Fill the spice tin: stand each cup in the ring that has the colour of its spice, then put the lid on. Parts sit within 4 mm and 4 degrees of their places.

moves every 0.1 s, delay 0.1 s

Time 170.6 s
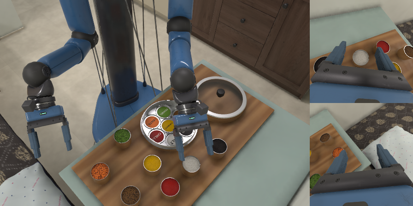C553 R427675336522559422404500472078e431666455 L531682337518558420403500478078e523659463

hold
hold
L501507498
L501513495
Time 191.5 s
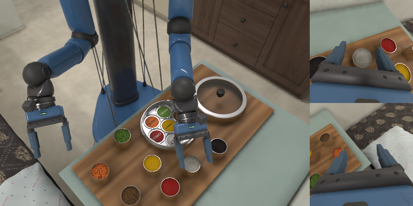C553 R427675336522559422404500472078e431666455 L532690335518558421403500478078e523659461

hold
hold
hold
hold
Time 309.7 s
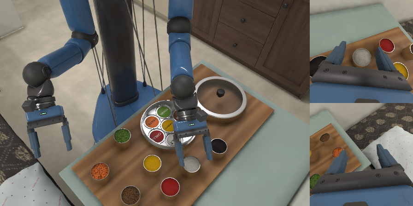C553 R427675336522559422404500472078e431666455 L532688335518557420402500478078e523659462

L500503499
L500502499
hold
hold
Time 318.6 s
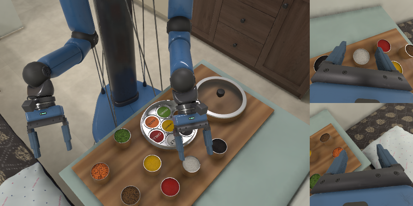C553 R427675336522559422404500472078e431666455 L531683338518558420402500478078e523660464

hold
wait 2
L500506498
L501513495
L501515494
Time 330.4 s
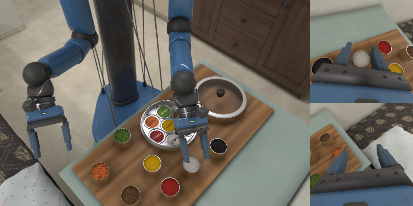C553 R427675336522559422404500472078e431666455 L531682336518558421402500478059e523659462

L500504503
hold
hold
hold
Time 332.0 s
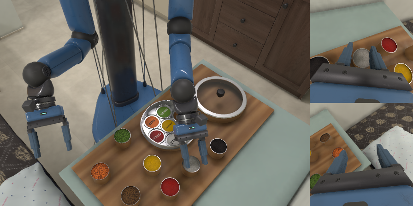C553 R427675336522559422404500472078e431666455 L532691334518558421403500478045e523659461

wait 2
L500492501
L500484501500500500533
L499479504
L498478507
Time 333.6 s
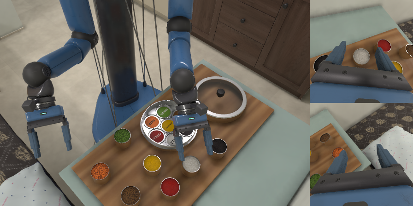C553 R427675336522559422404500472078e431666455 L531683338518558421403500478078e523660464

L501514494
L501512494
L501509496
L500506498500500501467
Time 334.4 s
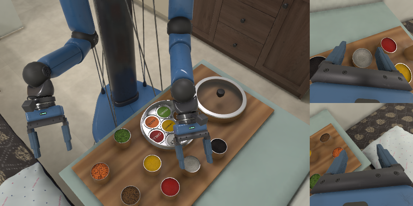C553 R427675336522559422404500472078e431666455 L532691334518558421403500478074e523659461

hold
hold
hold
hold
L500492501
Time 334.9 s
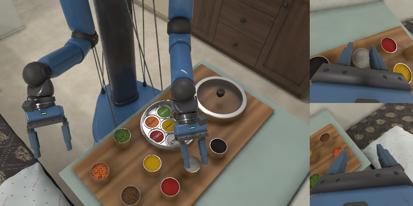C553 R427675336522559422404500472078e431666455 L532691334518558421403500478045e523659461

L500484501500500500533
L499479504
L498478507
L498489508
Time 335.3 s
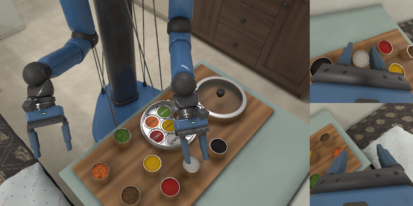C553 R427675336522559422404500472078e431666455 L532684336518558421403500478045e523659461

L499501506
L500504503
hold
hold
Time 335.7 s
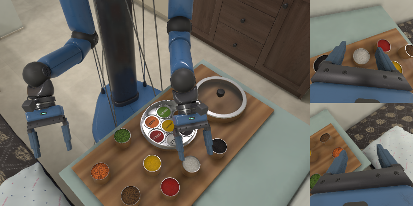C553 R427675336522559422404500472078e431666455 L531683338518558421403500478078e523660464

hold
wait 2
L500506498
L501513495
L501514494
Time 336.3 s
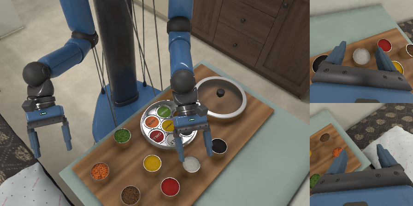C553 R427675336522559422404500472078e431666455 L531685337518558421403500478078e523660463

L501512494
L501509496
L501506498500500500467
L500503498
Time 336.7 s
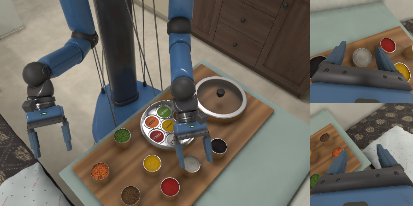C553 R427675336522559422404500472078e431666455 L532690335518558421403500478078e523659462

L500502499
hold
hold
hold
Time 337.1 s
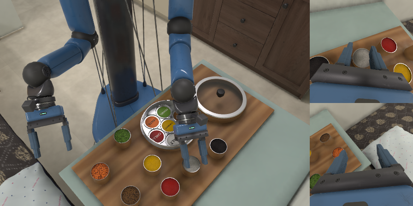C553 R427675336522559422404500472078e431666455 L532691334518558421403500478045e523659461

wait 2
L500492500
L500484501500500500533
L499478504
L498478508
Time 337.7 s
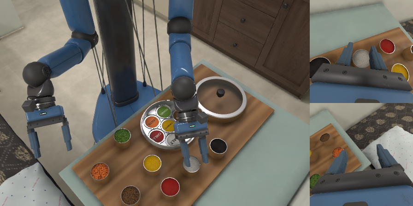C553 R427675336522559422404500472078e431666455 L532688335518558421403500478045e523659461

L498489508
L499502506
L500504503
hold
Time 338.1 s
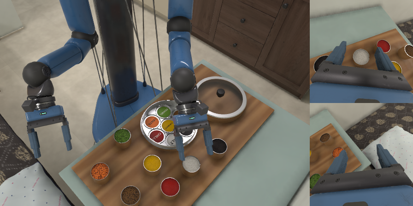C553 R427675336522559422404500472078e431666455 L531682338518558421403500478078e523660463

L500500500
hold
L500501500
L501506498
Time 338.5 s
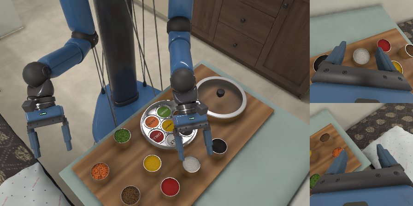C553 R427675336522559422404500472078e431666455 L531683338518558421403500478078e523660464

L501512495
L501514494
L501512494
L501509495
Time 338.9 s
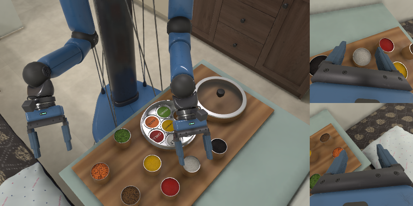C553 R427675336522559422404500472078e431666455 L532688336518558421403500478078e523659462

L500506497499500500467
L500503499
L500502500
hold
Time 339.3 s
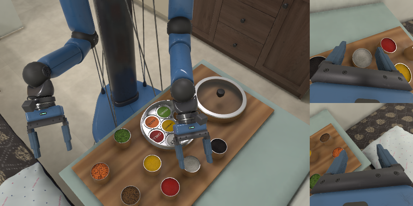C553 R427675336522559422404500472078e431666455 L532690335518557420403500478077e523659461

hold
L500500500
hold
hold
hold
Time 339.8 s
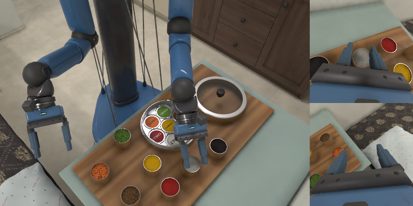C553 R427675336522559422404500472078e431666455 L532691334518557420403500478045e523659461

L500492500
L500484501500500500533
L499478504
L498478508
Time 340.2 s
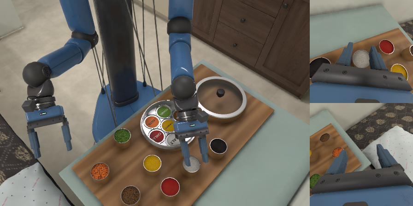C553 R427675336522559422404500472078e431666455 L532686335518557420403500478045e523659461

L498489508
L499501506
L500504503
hold
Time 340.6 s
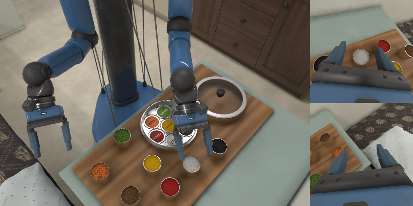C553 R427675336522559422404500472078e431666455 L531683338518557420403500478078e523660464

hold
hold
L501506498
L501513495
L501514494
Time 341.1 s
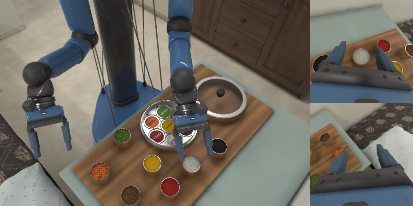C553 R427675336522559422404500472078e431666455 L531684337518557420403500478078e523660464

L501512494
L501509496
L500506497500500500467
L500503499
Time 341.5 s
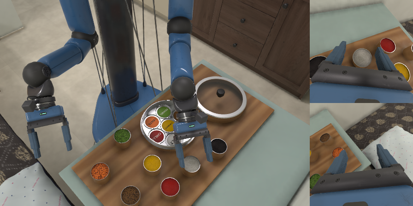C553 R427675336522559422404500472078e431666455 L532689335518557420403500478078e523659462

L500502500
L500501500
hold
hold
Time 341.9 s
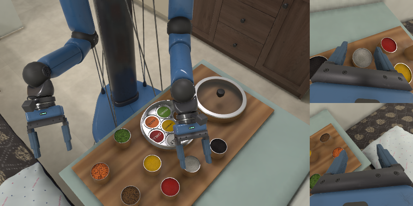C553 R427675336522559422404500472078e431666455 L532691335518558420403500478064e523659461

hold
hold
hold
L500492500
L500484501500500500533
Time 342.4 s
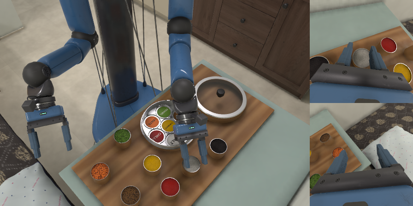C553 R427675336522559422404500472078e431666455 L532691335518558420403500478045e523659461

L499479504
L499478508
L499489508
L499501506
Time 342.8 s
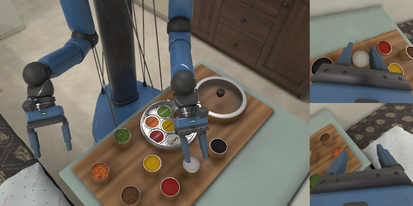C553 R427675336522559422404500472078e431666455 L531682336518558420403500478045e523659462

L499504503
hold
hold
hold
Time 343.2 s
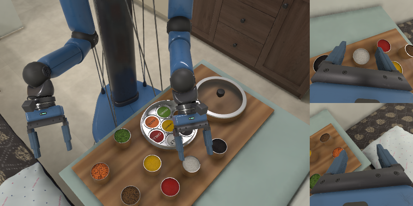C553 R427675336522559422404500472078e431666455 L531683338518558420403500478078e523660464

hold
L501506498
L501513495
L501514493
L501512494
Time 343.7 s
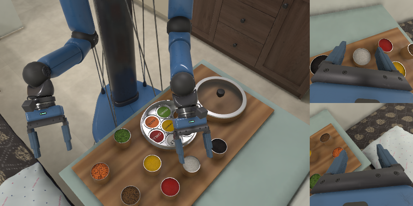C553 R427675336522559422404500472078e431666455 L531687336518558420403500478078e523660463

L501509496
L501506498500500500467
L500503499
L500502499
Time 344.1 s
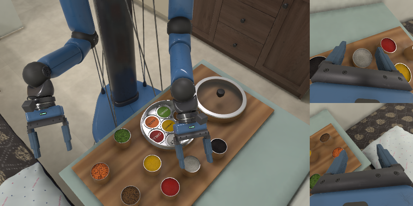C553 R427675336522559422404500472078e431666455 L532690335518558420403500478078e523659461

hold
hold
hold
hold
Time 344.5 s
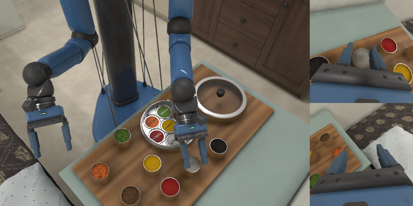C553 R427675336522559422404500472078e431666455 L532690334518558420403500478045e523659461

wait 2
L500492500
L500484501500500500533
L499479505
L498479508
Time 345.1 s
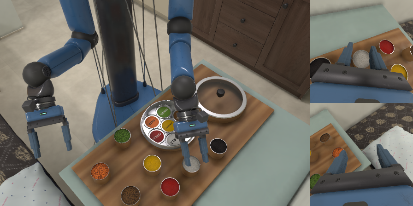C553 R427675336522559422404500472078e431666455 L532686335518558420403500478045e523659461

L498489508
L499501506
L500504503
hold
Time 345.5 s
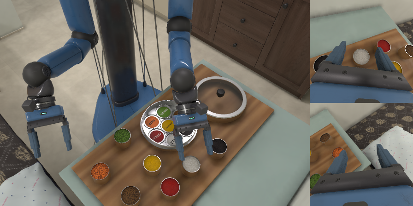C553 R427675336522559422404500472078e431666455 L531683338518558420403500478078e523660464

hold
L501507497
L501513495
L501514494
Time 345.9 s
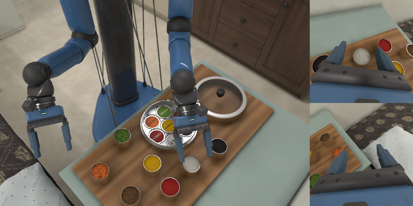C553 R427675336522559422404500472078e431666455 L531685337518558420403500478078e523660463

L501512494
L501509495
L501506497500500500467
L500503499
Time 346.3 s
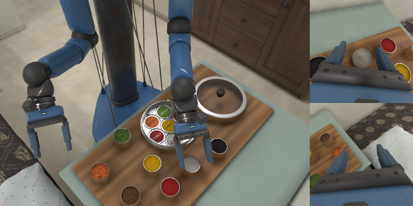C553 R427675336522559422404500472078e431666455 L532690335518558420403500478078e523659462

L500502500
hold
hold
hold
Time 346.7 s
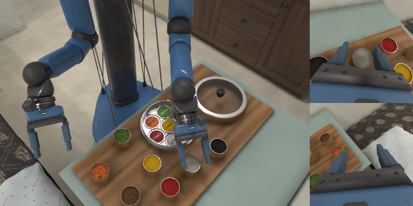C553 R427675336522559422404500472078e431666455 L532691334518558420403500478058e523659461

hold
hold
hold
L500492500
L500484501500500500533
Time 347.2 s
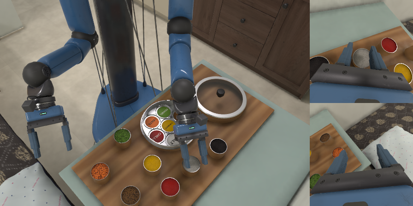C553 R427675336522559422404500472078e431666455 L532690334518558420403500478045e523659461

L499478504
L498478508
L498489508
L499501506
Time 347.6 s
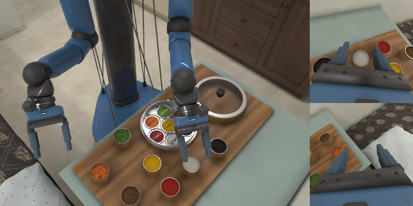C553 R427675336522559422404500472078e431666455 L531682337518558420403500478070e523659462

L500504503
L500502501
hold
hold
L500506498
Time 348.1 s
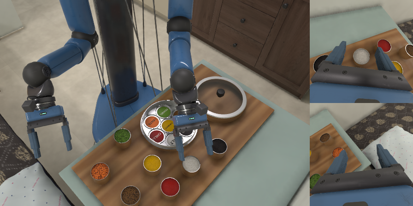C553 R427675336522559422404500472078e431666455 L531683338518558420403500478078e523660464

L501512495
L502514493
L501513494
L500509496
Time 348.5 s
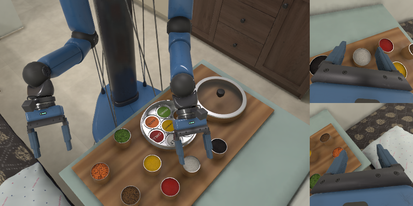C553 R427675336522559422404500472078e431666455 L532687336518558420403500478078e523659462

L500505498500501500467
L501503499
L501502499
L500501499
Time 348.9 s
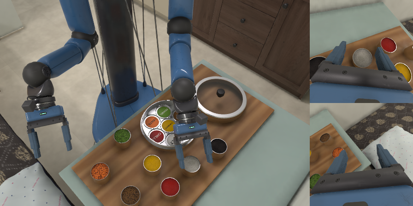C553 R427675336522559422404500472078e431666455 L532690335518558420402500478078e523659461

hold
hold
hold
hold
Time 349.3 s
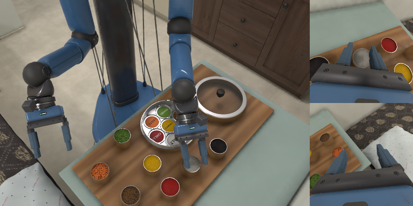C553 R427675336522559422404500472078e431666455 L532691334518558420402500478045e523659461

hold
L500492501
L500484501500500500533
L499479504
L498478507
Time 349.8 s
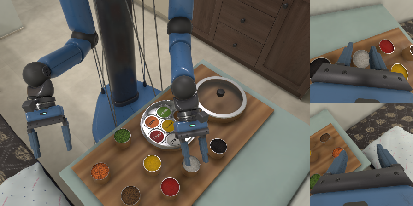C553 R427675336522559422404500472078e431666455 L532686335518558420402500478045e523659461

L498489508
L499501507
L500504504
hold
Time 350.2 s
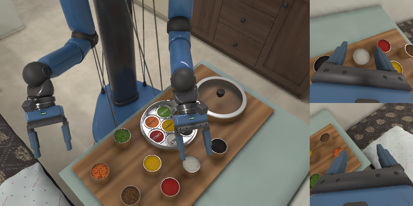C553 R427675336522559422404500472078e431666455 L531683338518558420402500478078e523660464

hold
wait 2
L500506497
L501513494
L501514493
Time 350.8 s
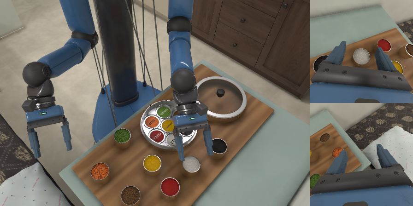C553 R427675336522559422404500472078e431666455 L531684337518558420402500478078e523660464

L501512494
L501509496
L501506498500500500467
L500503499
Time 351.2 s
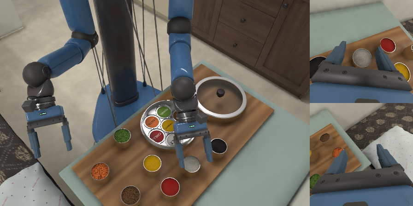C553 R427675336522559422404500472078e431666455 L532689335518558420402500478078e523659462

L500502499
hold
hold
hold
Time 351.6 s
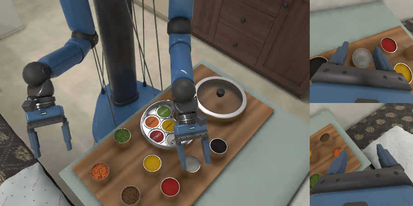C553 R427675336522559422404500472078e431666455 L532691334518558420402500478060e523659461

hold
hold
hold
L500492501
L500484501500500500533
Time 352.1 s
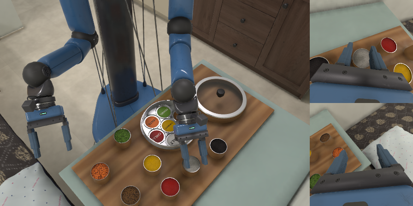C553 R427675336522559422404500472078e431666455 L532690334518558420402500478045e523659461

L499479504
L498478508
L498489508
L499501506
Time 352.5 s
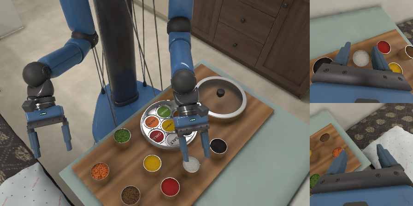C553 R427675336522559422404500472078e431666455 L531682337518558420402500478063e523659462

L500504503
hold
hold
L501507498
